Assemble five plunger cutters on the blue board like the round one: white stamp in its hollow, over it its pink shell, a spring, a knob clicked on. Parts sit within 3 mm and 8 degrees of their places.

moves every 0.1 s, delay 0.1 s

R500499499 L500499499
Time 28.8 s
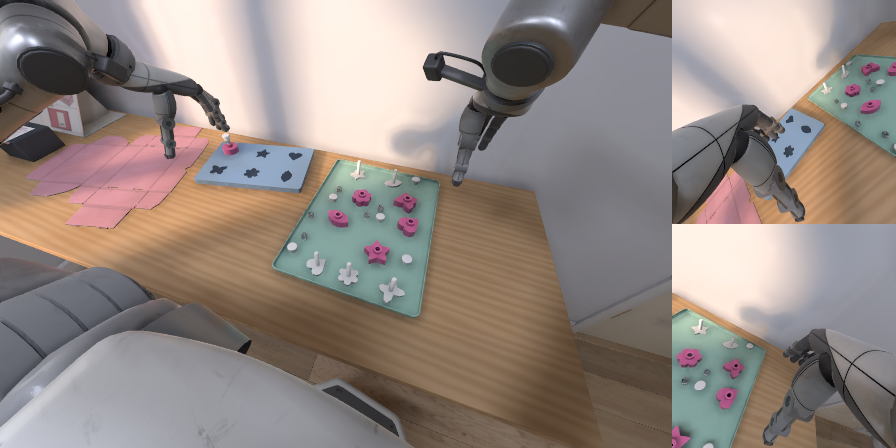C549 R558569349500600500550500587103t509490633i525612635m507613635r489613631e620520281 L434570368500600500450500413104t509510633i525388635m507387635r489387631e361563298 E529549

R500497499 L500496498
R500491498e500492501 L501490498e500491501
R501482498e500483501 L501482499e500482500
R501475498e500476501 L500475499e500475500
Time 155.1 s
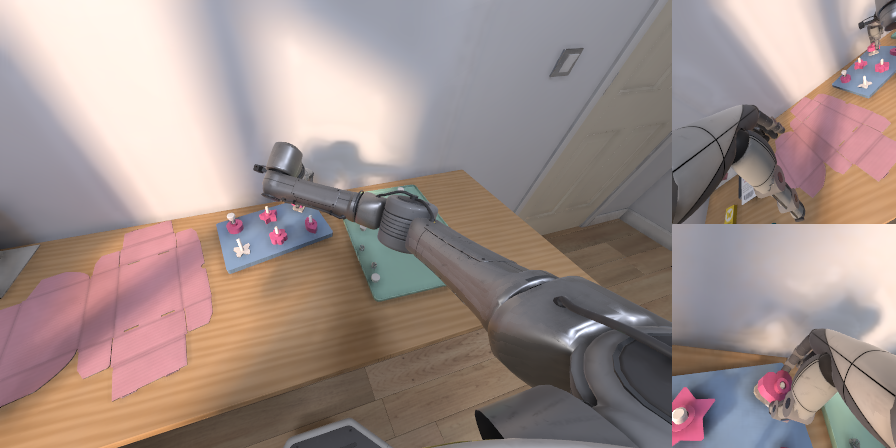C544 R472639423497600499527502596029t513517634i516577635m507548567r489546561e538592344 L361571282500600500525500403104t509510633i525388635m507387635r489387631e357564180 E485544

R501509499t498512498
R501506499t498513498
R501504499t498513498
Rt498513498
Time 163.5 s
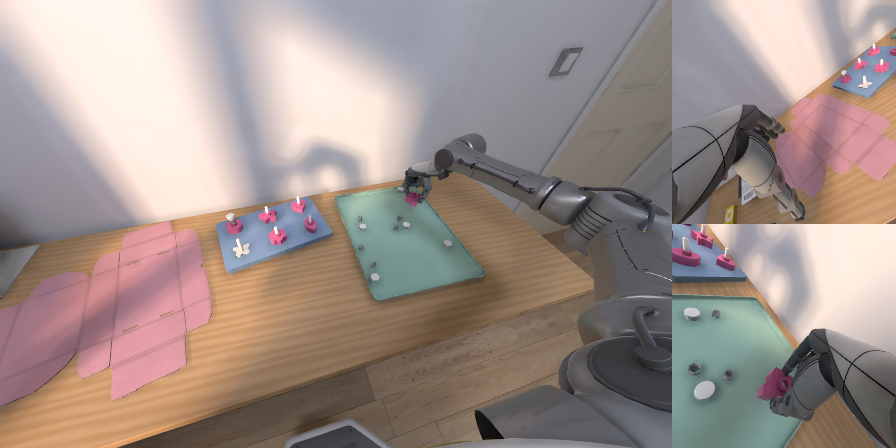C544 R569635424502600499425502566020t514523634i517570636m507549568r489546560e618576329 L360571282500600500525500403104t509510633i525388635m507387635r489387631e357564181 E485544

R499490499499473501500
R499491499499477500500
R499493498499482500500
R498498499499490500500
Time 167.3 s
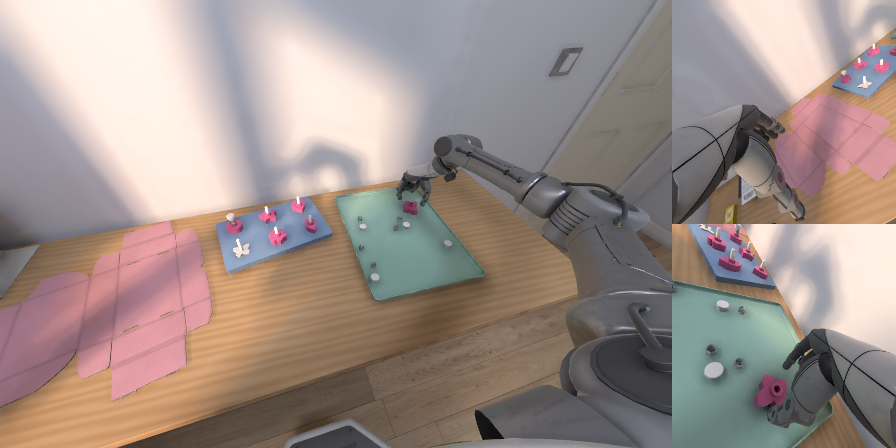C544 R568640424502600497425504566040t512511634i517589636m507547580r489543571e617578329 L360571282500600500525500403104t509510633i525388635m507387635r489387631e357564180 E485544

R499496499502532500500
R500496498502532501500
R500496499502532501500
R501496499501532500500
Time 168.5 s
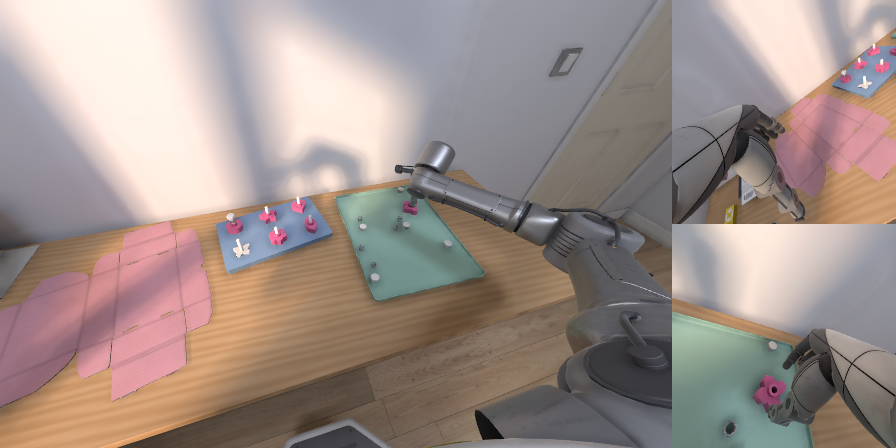C544 R568637424500600500525500597038t512513634i517589636m507547580r489543571e615589326 L360571282500600500525500403104t509510633i525388635m507387635r489387631e357564181 E485544

hold
hold
hold
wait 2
R501507499500499500500t500501500i499497500
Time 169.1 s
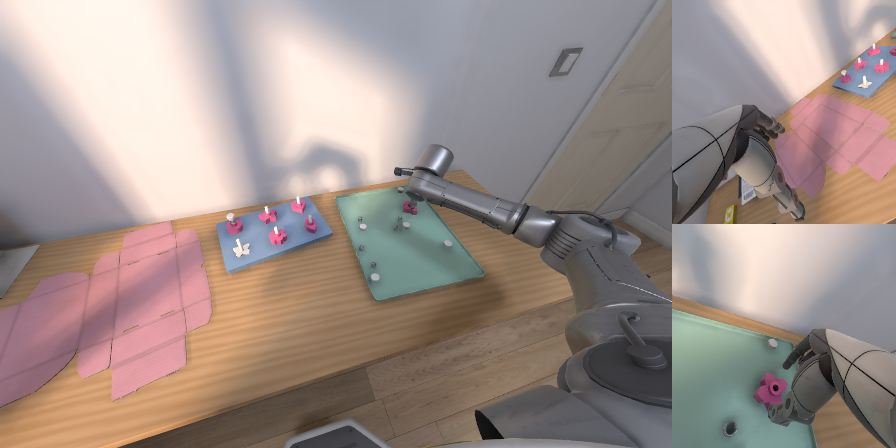C544 R569639424500600500525500597038t512513634i517589636m507547580r489543571e615589326 L360571282500600500525500403104t509510633i525388635m507387635r489387631e357564181 E485544

R500515500500498500500t501502500i500496500
R500518500i500495500
R501515499t500502500i500495500
R501510499500500500500t500502500i500494500
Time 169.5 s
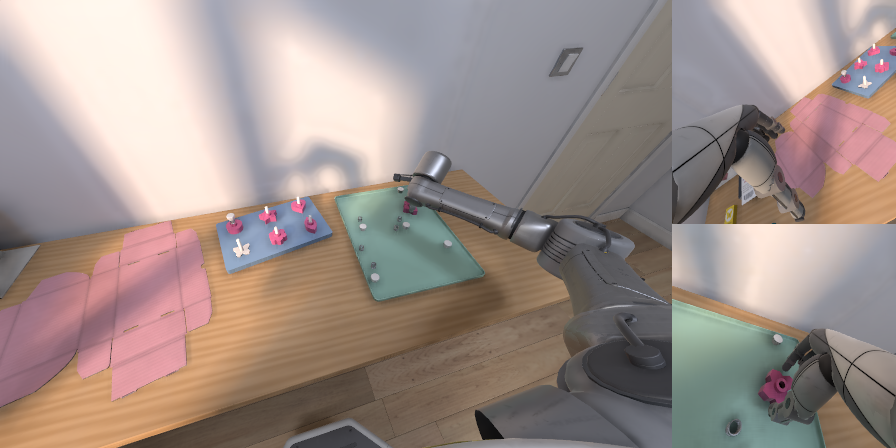C544 R569645424500600500523500597033t513515634i516583636m507547580r489543571e614592325 L360571282500600500525500403104t509510633i525388635m507387635r489387631e357564180 E485544

R500505499t500502500i500494500
R500502499t500503500i500494500
Rt501503500i500494500
Rt501504500i500494500
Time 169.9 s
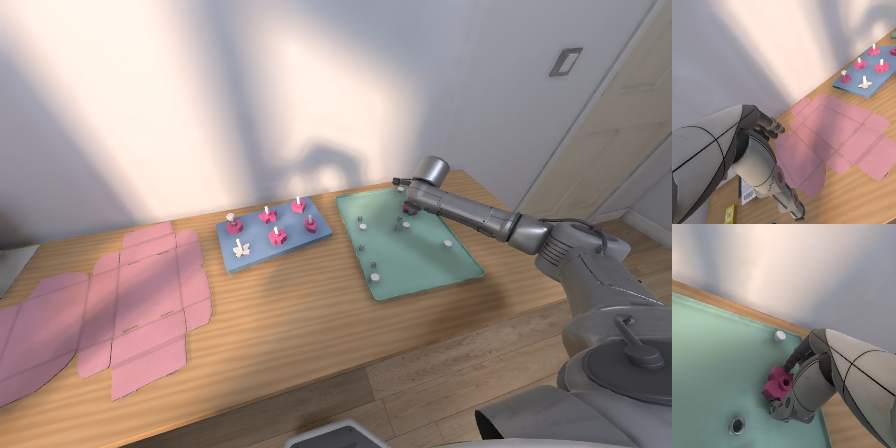C544 R568647424500600500523500597027t513518634i516576636m507547580r489543571e613593325 L360571282500600500525500403104t509510633i525388635m507387635r489387631e357564181 E485544

Rt501504500i500493500
Rt500502500i500496499
Rt500507499i501493498m500500498r500500498
Rt501512498i502489497m500500496r500500497
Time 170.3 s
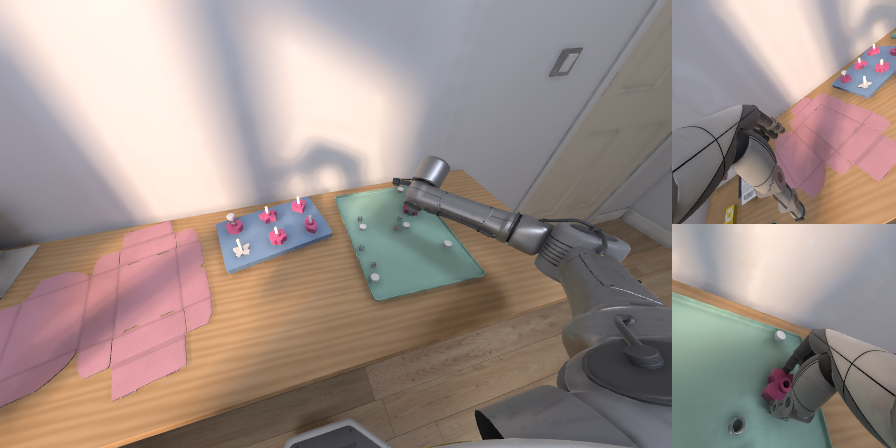C544 R568647424500600500523500597025t513518634i516573636m507547580r489543571e613593325 L360571282500600500525500403104t509510633i525388635m507387635r489387631e357564181 E485544

Rt501513498r500500497
R500497500t501514498i501487497m500500497r500500497
R499487499500497500500t501513498m500500497r500500497
R497475498500492500500t501513498m500500497r500500497e508482503
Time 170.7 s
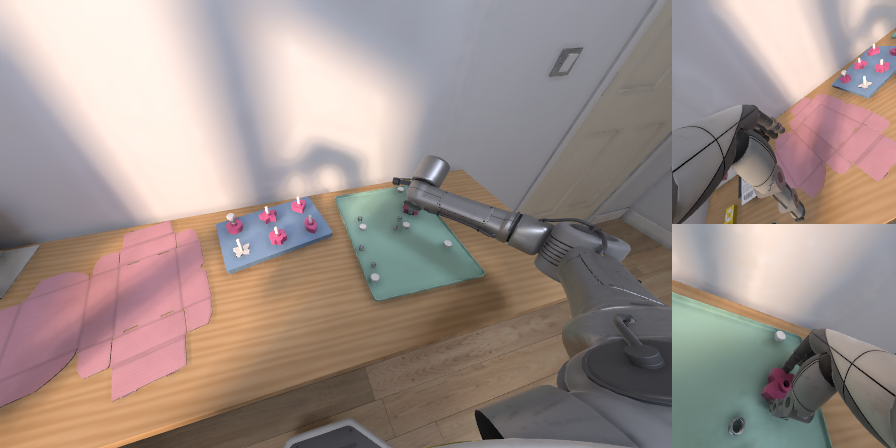C544 R568645424500600500522500598024t513519634i516573636m507547575r489544567e614592325 L360571282500600500525500403104t509510633i525388635m507387635r489387631e357564180 E485544

R490464495500487500500t501513498m500500497r500500497
R480459491500482500500t501513498m500500497r500501497
R465461486500477500500t501513498m500500497r500501497
R453467481500475500500t501513498m500500497
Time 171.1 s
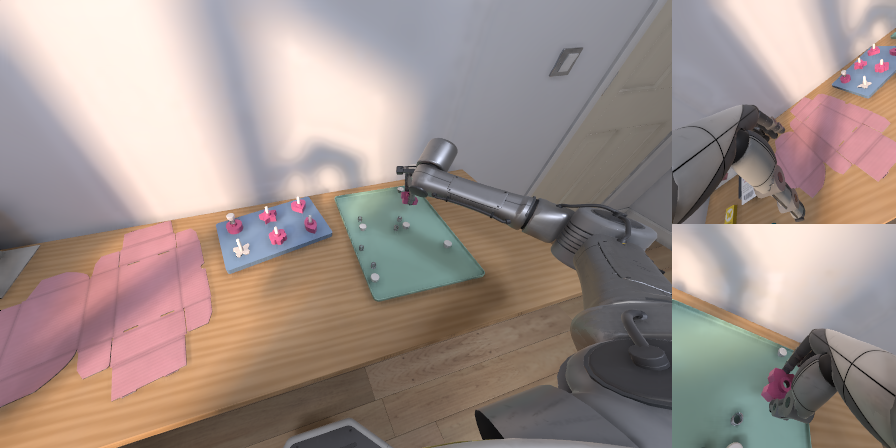C544 R560630421501600500497500600024t513519634i516573636m507547571r489544563e617583326 L360571282500600500525500403104t509510633i525388635m507387635r489387631e357564181 E485544

R445476478499474500500t501513498m500501498r500501498
R441482476499473500500t500513498m500501498
R439488476499472500500t500513498m500501499r500501499
R439493476499472500500t500513498r500501499e481497515
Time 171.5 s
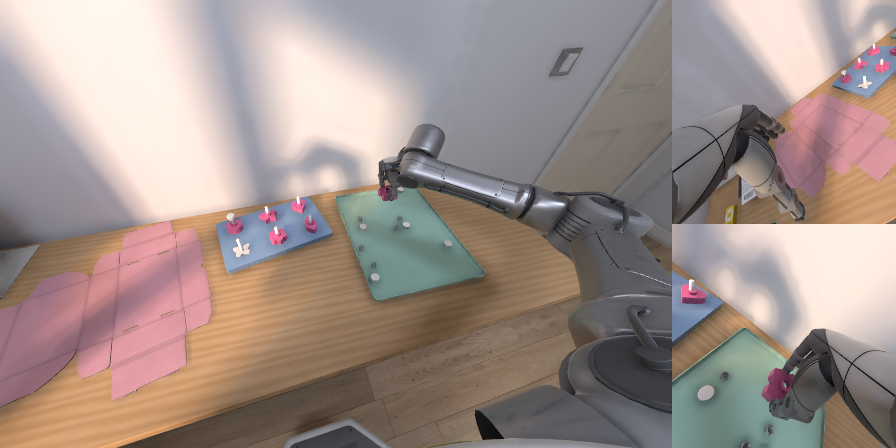C544 R533622411502600500456501590024t513519634i516573636m507548568r489546561e613581331 L360571282500600500525500403104t509510633i525388635m507387635r489387631e357564181 E485544

R438496475499473501500t500513498e477500516
R438498475499473501500t500513498e473501517
R438499475499473500500t500513498e469501518
R438499475500473500500t500513498
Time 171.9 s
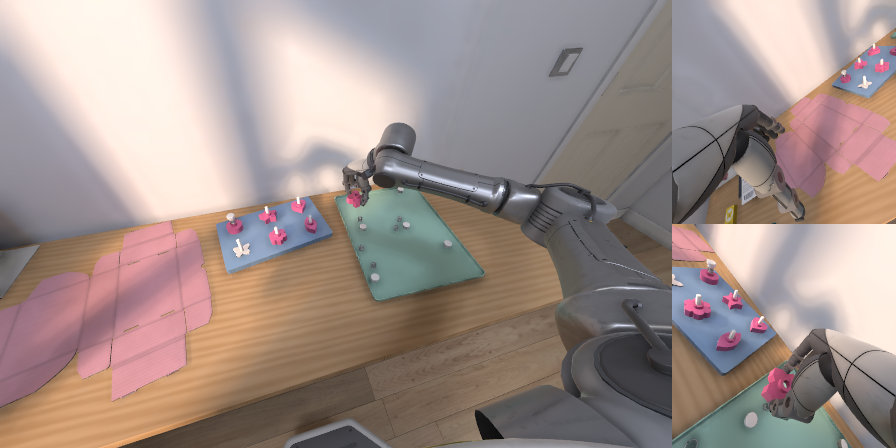C544 R510622402502600500428502570024t513519634i516573636m507548568r489546560e603581338 L360571282500600500525500403104t509510633i525388635m507387635r489387631e357564180 E485544

R438499475500473501500t500513498
R439500475499472501500t500513498
R439499476499473500500t500513498
R439499476499473500500t500513498
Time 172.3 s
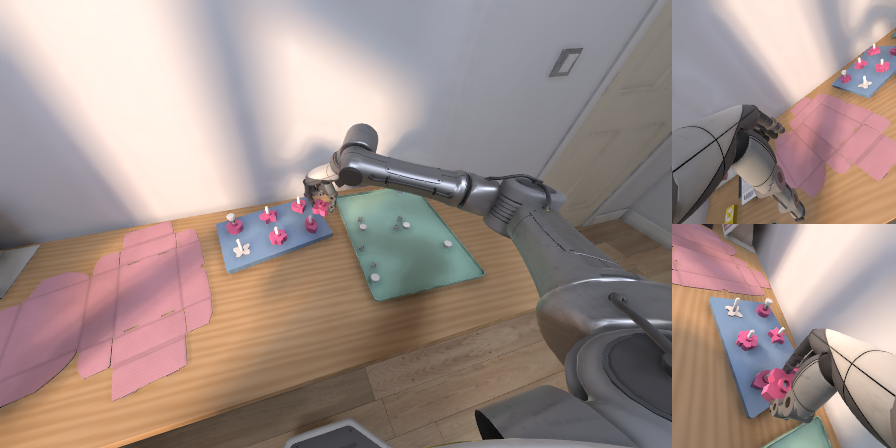C544 R485622392503600500407502537024t513519634i516573636m507548568r489546560e586581345 L360571282500600500525500403104t509510633i525388635m507387635r489387631e357564180 E485544

R439499475499473500500t500513498
R440500475499473501500t500513498
R441500475499474501500t500513498
R441501476500474501500t500513498
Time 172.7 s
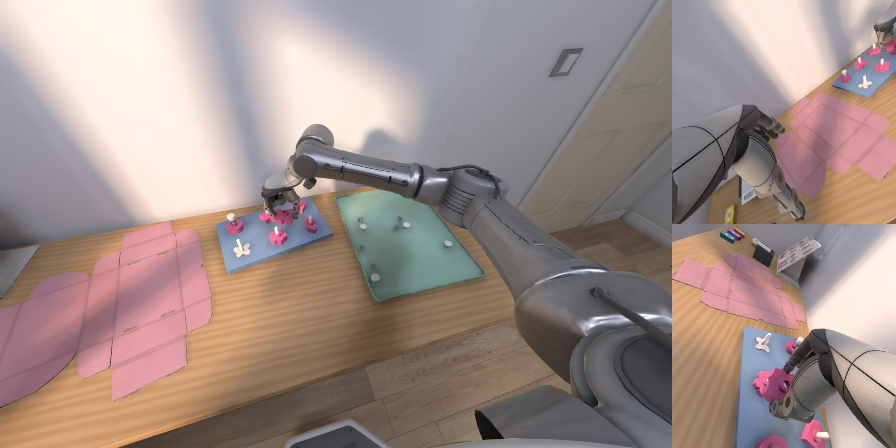C544 R459622382503600500400503498024t513519634i516573636m507548568r489546560e563579350 L360571282500600500525500403104t509510633i525388635m507387635r489387631e357564180 E485544

R446503478500476500500t499513498
R451505480500478500500t499513498
R461507483500482500500t499513498
R470508487500486501500t499513498
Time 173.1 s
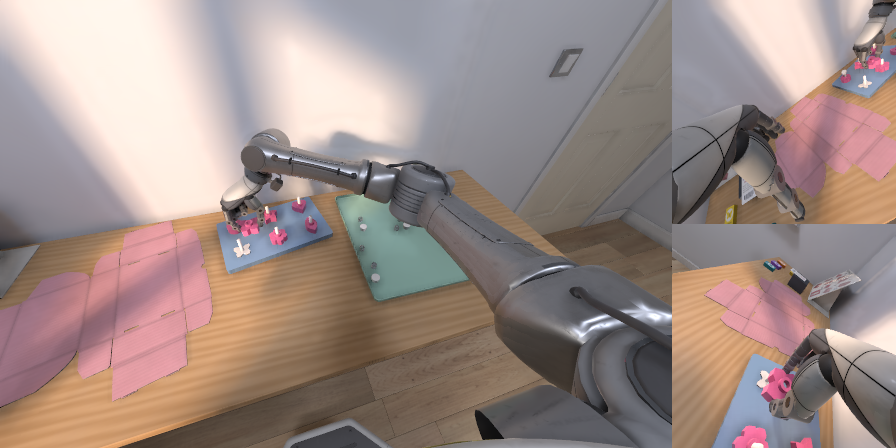C544 R437625373503600500407503464024t513519634i516572636m507548568r489546560e539578349 L361571282500600500525500403104t509510633i525388635m507387635r489387631e358564180 E485544

R483509492500492501500t499513498
R492509496t499513498
R499506498500499500500t499513498
Rt499513498
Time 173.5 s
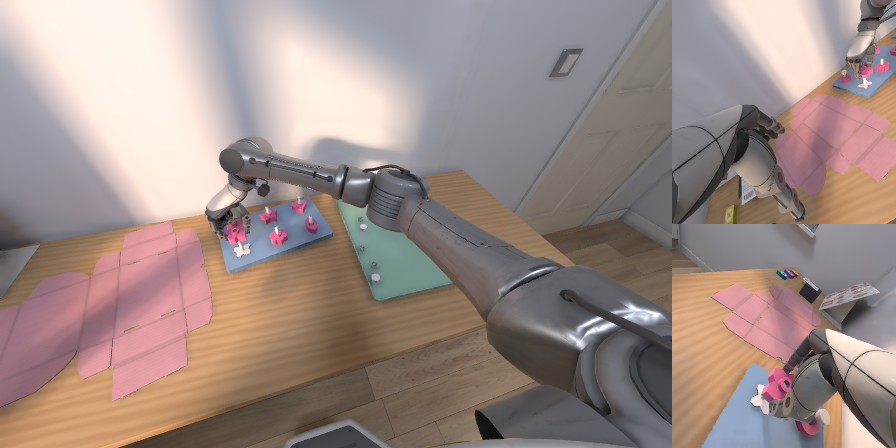C544 R433629372503600500409502459024t513519634i516572636m507548568r489546560e532579347 L361571282500600500525500403104t509510633i525388635m507387635r489387631e358564180 E485544

Rt499513498
Rt499513498
R501499500t499513498
Rt499513498
Rt499513498
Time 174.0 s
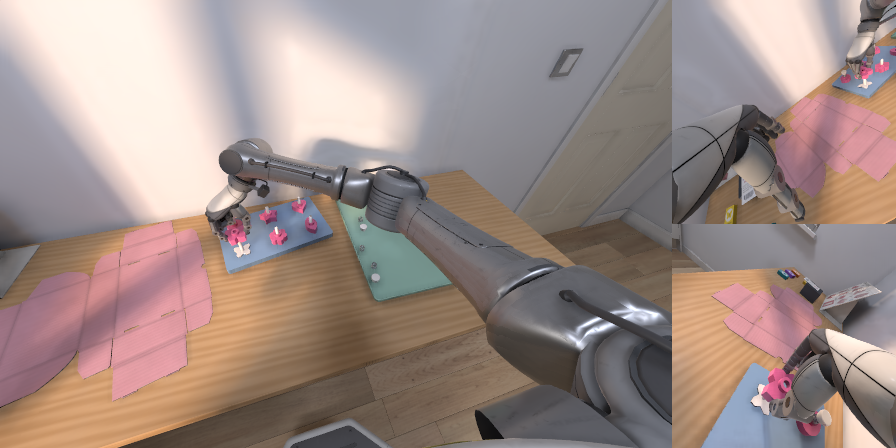C544 R433629372503600500409502459024t513519634i516572636m507548568r489546560e532579347 L361571282500600500525500403104t509510633i525388635m507387635r489387631e358564180 E485544

Rt499513498
Rt498513498
Rt498513498
R502498499t498513498
Rt498513498
Rt498513498
Rt498513498
Rt498513498
R501501499t498513498
R501505498500501500500t498513498
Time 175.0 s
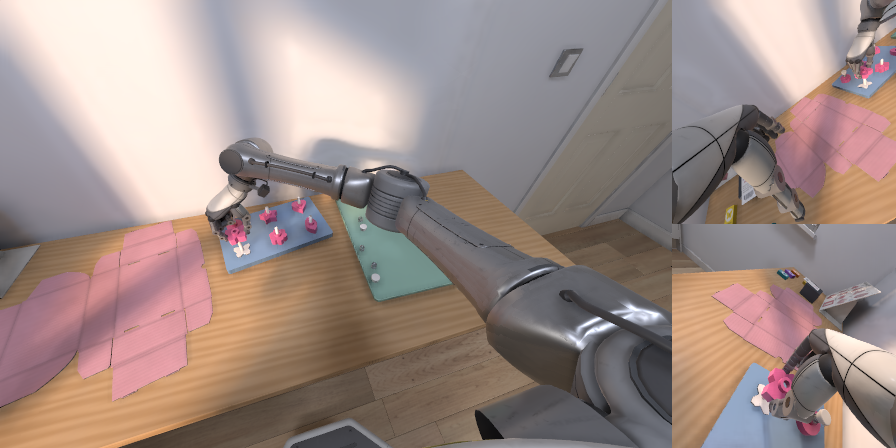C544 R433629372503600500409502459024t513519634i516572636m507548568r489546560e532579347 L361571282500600500525500403104t509510633i525388635m507387635r489387631e358564180 E485544

R502509498t498513498
R502512499t498513498
R501513499t498513498
R501512499t498513498
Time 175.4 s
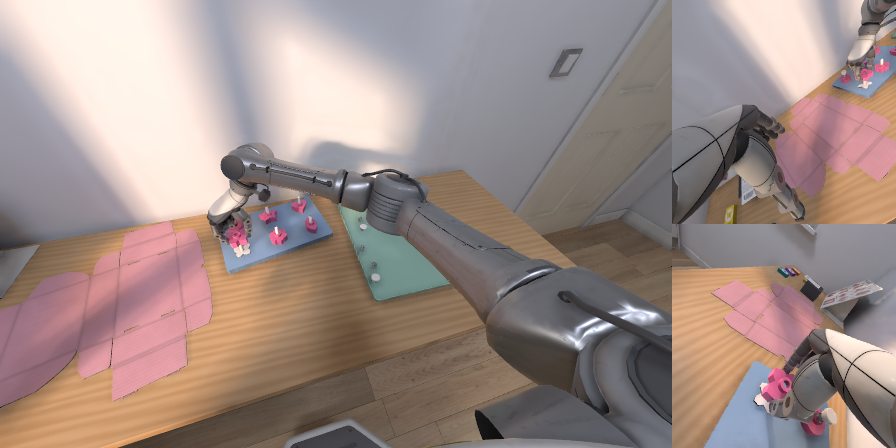C544 R433633372503600499408503460024t513519634i516572636m507548568r489546560e532582346 L361571282500600500525500403104t509510633i525388635m507387635r489387631e358564180 E485544

R501512499t498513498e496503498
R501514499t498513498
R501514499t498513498
R501513499t498513498
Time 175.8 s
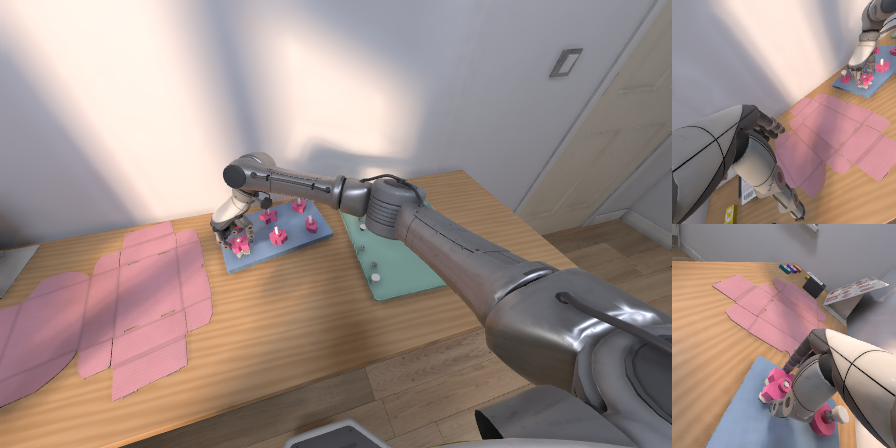C544 R433639372503600499408503460024t513519634i516572636m507548568r489546560e531584345 L361571282500600500525500403104t509510633i525388635m507387635r489387631e358564180 E485544

R502509499t498513498
R502506499t497513498
R501503500t497513498
Rt497513498
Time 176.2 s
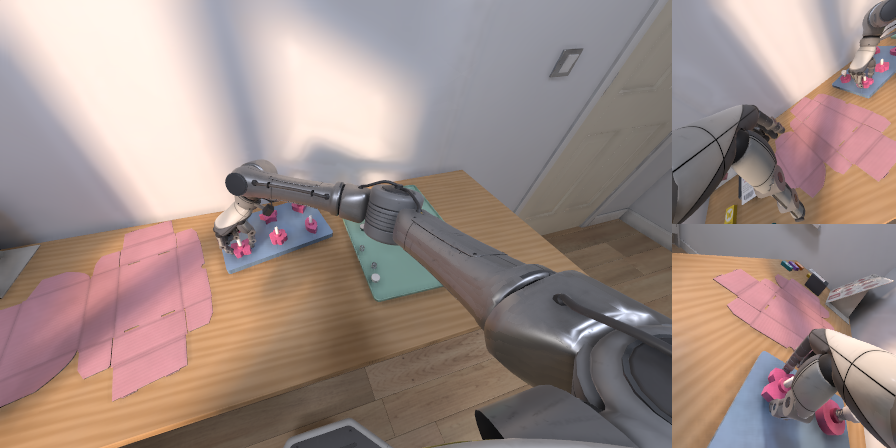C544 R433643372503600499408503460024t513519634i516572636m507548568r489546560e531585345 L361571282500600500525500403104t509510633i525388635m507387635r489387631e358564180 E485544

R501500499t497513498
Rt497513498i502488497
Rt497513498
Rt497513498
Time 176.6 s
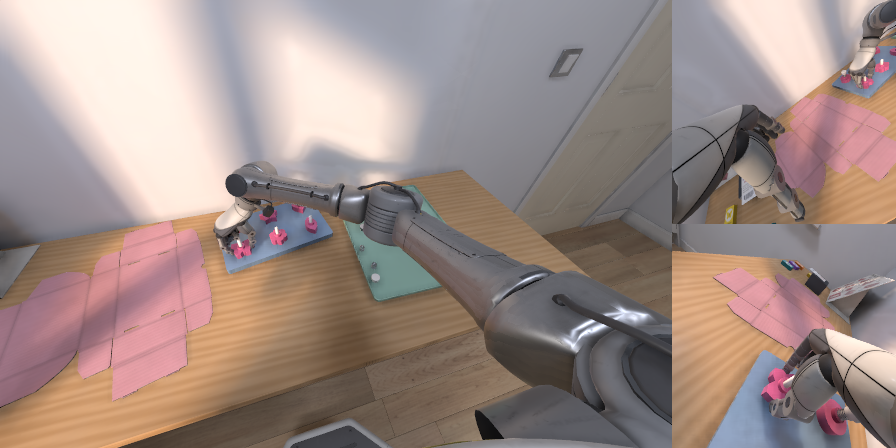C544 R433644372503600499408503460025t513519634i516572636m507548568r489546560e531586345 L361571282500600500525500403104t509510633i525388635m507387635r489387631e358564181 E485544

Rt497513498
Rt498507499i501494499
Rt500501500i499500500
Rt500499500i500501500
hold
Rt500499500i500501500
R501499499t500499500i500501500
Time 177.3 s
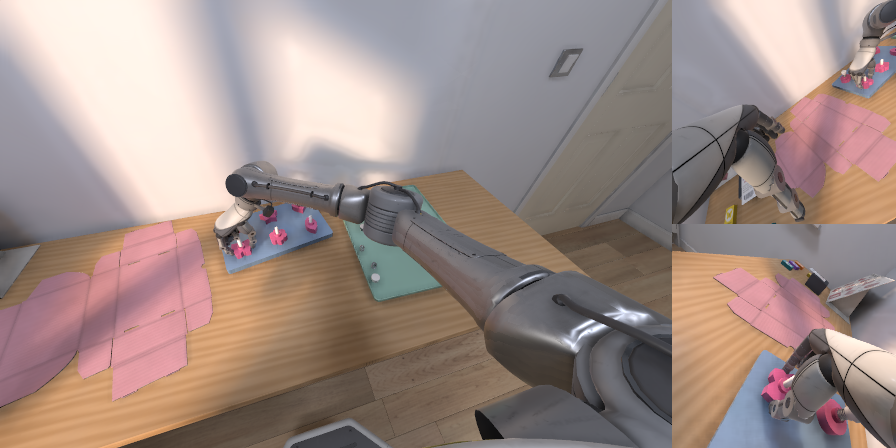C544 R433644372503600499408503460028t513517634i516574636m507548568r489546560e531586345 L361571282500600500525500403104t509510633i525388635m507387635r489387631e358564181 E485544

R501497499t499495500i500505500m500500501r500500501
R501495499t499493500i500511500m500500503r500498505
R502488500t499495500i500511500m499498509r500499506
R502478500t500499500i500506500r500499506
R506468501t500502500m500500507r500499506
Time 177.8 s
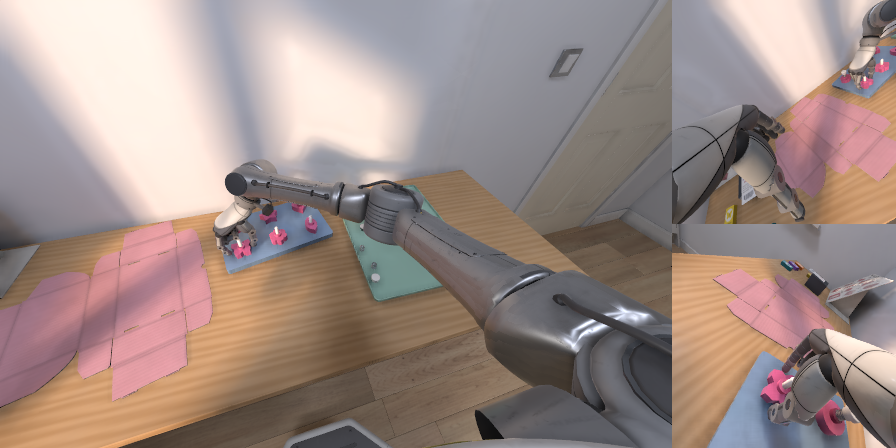C544 R433640372503600500408503460038t512511634i516585636m507547574r489545565e532583346 L361571282500600500525500403104t509510633i525388635m507387635r489387631e358564180 E485544

R513462503t500503500m500501504
R527462510500501500500t500503500r500499503
R543467517500502500500t500503500e537484512
R556476522500503501500m500500501r500500501e547489511
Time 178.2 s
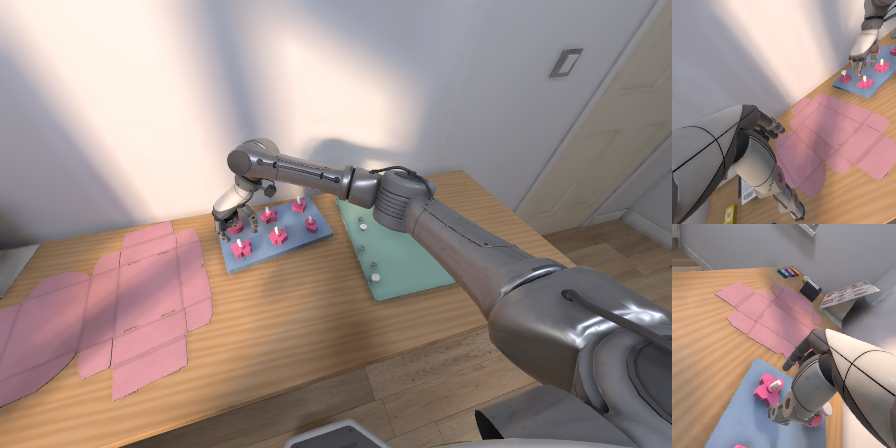C544 R441626375503600500408503461036t513514634i516586636m507547579r489543571e543577350 L361571282500600500525500403104t509510633i525388635m507387635r489387631e358564181 E485544

R561484525499503501500e549494506
R563491525499502500500e546497502
R563494525499502500500e544496500
R562497525500503500500
